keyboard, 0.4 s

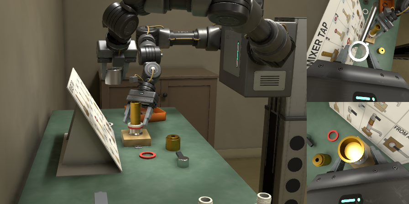R -63 383 1362, -27 79 -55, -90 -1 44, 72. L -119 176 1151, -16 79 59, 97 0 25, 51. Base. Camera 1281, 0 22 98, 100 -1 0

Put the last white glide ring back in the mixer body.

R> d9 r15 w20 L> d5 f5 w18 x10
